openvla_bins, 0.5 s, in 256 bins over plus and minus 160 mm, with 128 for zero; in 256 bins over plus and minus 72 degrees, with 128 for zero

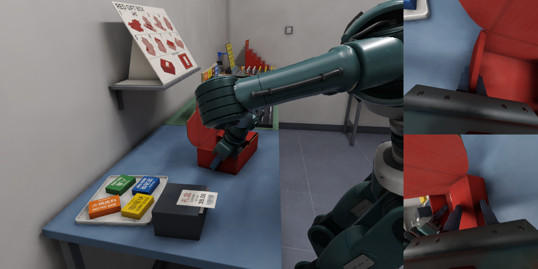R 147 -17 1020, -56 82 6, 42 23 88, 43. L 45 103 878, -41 72 56, 48 -35 80, 9. Base. Camera 453, -4 -92 -38

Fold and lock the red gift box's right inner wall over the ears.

127 150 131 184 135 114 81 128 128 128 128 128 128 0 128 128 128
